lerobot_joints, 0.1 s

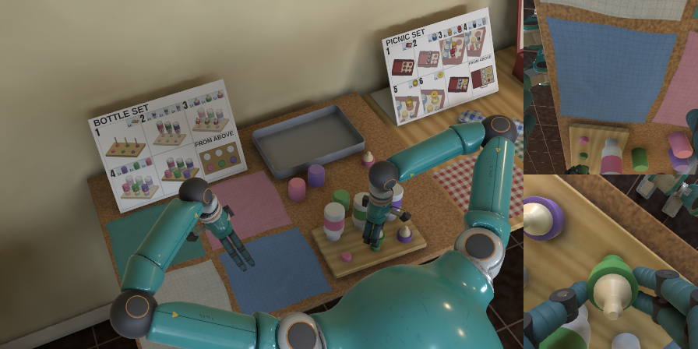R joints 124 76 -85 137 -77 80 141, 360 -161 80, 0 -1 -100, -58 82 -1, 33, tips 0 -25 145, 12 26 146, -12 24 146. L joints 140 93 -95 116 -55 79 49, 435 218 192, -1 -31 -95, 100 -1 0, 126, tips 0 75 145, 12 -74 147, -12 -74 147. Torso joints 375. Base. Camera -442 486 1405, 63 -26 -73, -43 -90 -6
{"right_j1.pos": 124.3, "right_j2.pos": 76.1, "right_j3.pos": -84.9, "right_j4.pos": 136.6, "right_j5.pos": -77.1, "right_j6.pos": 80.5, "right_j7.pos": 140.7, "right_grip.pos": 26, "right_thumb_x.pos": 0.0, "right_thumb_y.pos": -25.5, "right_thumb_z.pos": 145.2, "right_index_x.pos": 11.5, "right_index_y.pos": 25.9, "right_index_z.pos": 146.4, "right_middle_x.pos": -11.5, "right_middle_y.pos": 23.9, "right_middle_z.pos": 146.1, "left_j1.pos": 140.2, "left_j2.pos": 93.4, "left_j3.pos": -94.8, "left_j4.pos": 115.8, "left_j5.pos": -54.7, "left_j6.pos": 78.9, "left_j7.pos": 49.1, "left_grip.pos": 100, "left_thumb_x.pos": 0.0, "left_thumb_y.pos": 75.1, "left_thumb_z.pos": 145.4, "left_index_x.pos": 11.5, "left_index_y.pos": -74.0, "left_index_z.pos": 146.6, "left_middle_x.pos": -11.5, "left_middle_y.pos": -74.0, "left_middle_z.pos": 146.6, "t1.pos": 375.4, "forward.pos": 0.0, "left.pos": 0.0, "turn_left.pos": 0.0}

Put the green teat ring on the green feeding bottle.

{"right_j1.pos": 121.5, "right_j2.pos": 75.1, "right_j3.pos": -86.3, "right_j4.pos": 137.1, "right_j5.pos": -81.2, "right_j6.pos": 78.8, "right_j7.pos": 141.8, "right_grip.pos": 14, "right_thumb_x.pos": 0.0, "right_thumb_y.pos": -13.2, "right_thumb_z.pos": 141.2, "right_index_x.pos": 11.5, "right_index_y.pos": 14.9, "right_index_z.pos": 143.5, "right_middle_x.pos": -11.5, "right_middle_y.pos": 16.0, "right_middle_z.pos": 144.0, "left_j1.pos": 140.2, "left_j2.pos": 93.4, "left_j3.pos": -94.8, "left_j4.pos": 115.8, "left_j5.pos": -54.7, "left_j6.pos": 78.9, "left_j7.pos": 49.1, "left_grip.pos": 100, "left_thumb_x.pos": 0.0, "left_thumb_y.pos": 75.1, "left_thumb_z.pos": 145.4, "left_index_x.pos": 11.5, "left_index_y.pos": -74.0, "left_index_z.pos": 146.6, "left_middle_x.pos": -11.5, "left_middle_y.pos": -74.0, "left_middle_z.pos": 146.6, "t1.pos": 375.4, "forward.pos": -0.1, "left.pos": 0.0, "turn_left.pos": 0.0}
